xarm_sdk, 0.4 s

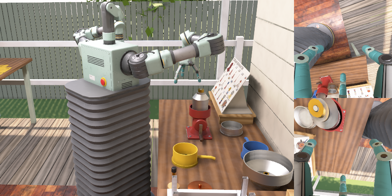R 443 -166 314, 0 1 -100, -42 91 0, 142, tips 0 -81 147, 70 40 147, -70 41 147. L 339 329 349, 0 0 -100, 51 86 0, 108, tips 0 62 147, 54 -31 147, -54 -31 147. Base. Camera -892 -1272 861, 63 69 -36, 73 -68 -1
right.set_servo_cartesian([443.0, -165.8, 314.5, 179.8, 0.3, -155.2])
right.set_gripper_position(850)
right.move_thumb(0.0, -81.2, 146.9)
right.move_index(70.2, 40.4, 146.6)
right.move_middle(-70.2, 40.9, 146.6)
left.set_servo_cartesian([338.9, 329.0, 348.6, -180.0, 0.1, 149.4])
left.set_gripper_position(647)
left.move_thumb(0.0, 62.0, 146.6)
left.move_index(53.6, -31.3, 146.6)
left.move_middle(-53.9, -30.9, 146.6)
base.move(0.0, 0.0, 0.0)

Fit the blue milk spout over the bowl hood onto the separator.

right.set_servo_cartesian([439.6, -280.7, 281.2, 180.0, 0.0, -163.9])
right.move_thumb(0.0, -81.5, 146.9)
right.move_index(70.0, 40.4, 146.7)
right.move_middle(-70.1, 40.9, 146.7)
left.set_servo_cartesian([338.9, 328.4, 348.8, -180.1, 0.1, 149.3])
left.set_gripper_position(649)
left.move_thumb(0.0, 62.2, 146.6)
left.move_index(53.7, -31.5, 146.6)
left.move_middle(-53.9, -30.8, 146.7)
base.move(0.0, 0.1, 0.0)
